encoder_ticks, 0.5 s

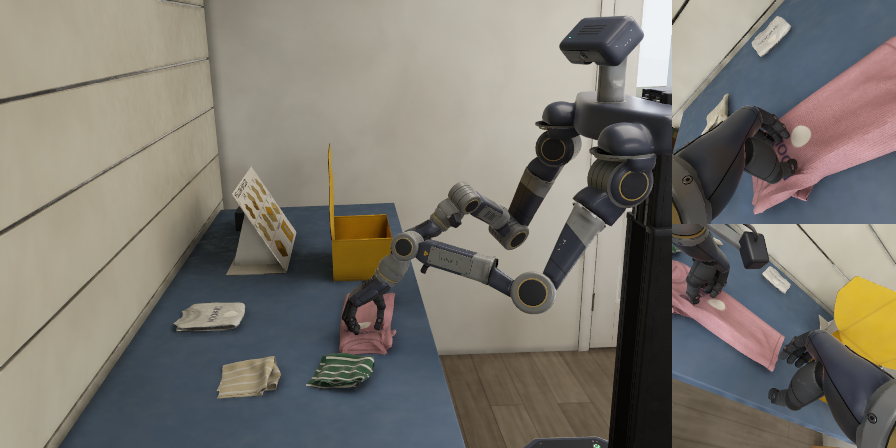R joints 32 29 -67 110 -3 -87 43, 499 -99 99, 14 -1 -99, 99 -7 14, 50, tips 15 15 125, 21 79 126, 4 80 126, -13 80 121, -28 82 110. L joints 9 42 -37 67 12 -69 22, 628 100 25, -5 0 -100, -100 7 5, 35, tips 15 -23 124, 21 -71 125, 5 -74 125, -13 -71 122, -28 -73 109. Torso joints 577. Base. Camera 645 1570 728, 3 -96 -29, -100 -2 -4
2416,2378,1287,3297,2011,1062,2542,50,15,15,125,21,79,126,4,80,126,-13,80,121,-28,82,110,2155,2523,1627,2807,2182,1262,2301,35,15,-23,124,21,-71,125,5,-74,125,-13,-71,122,-28,-73,109,577,0,0,2048

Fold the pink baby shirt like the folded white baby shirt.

2415,2379,1287,3296,2012,1062,2542,50,15,14,125,21,79,126,4,80,126,-13,80,122,-28,82,109,2158,2516,1626,2818,2179,1257,2301,43,15,-20,124,21,-73,125,3,-79,125,-12,-71,122,-28,-73,109,577,0,0,2048
